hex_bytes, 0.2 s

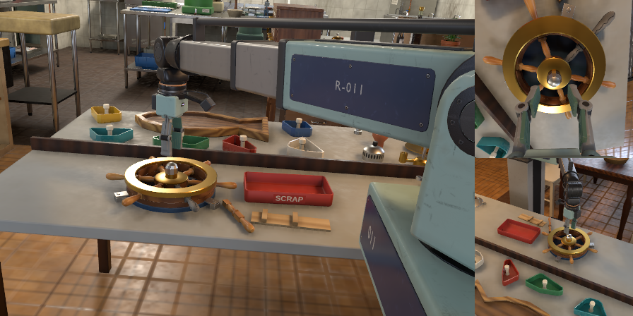R -136 378 1041, 0 100 0, -30 0 -95, 46. Base. Camera 500, 2 36 93, 100 -7 0

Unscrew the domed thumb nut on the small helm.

805800918800800800858800800800
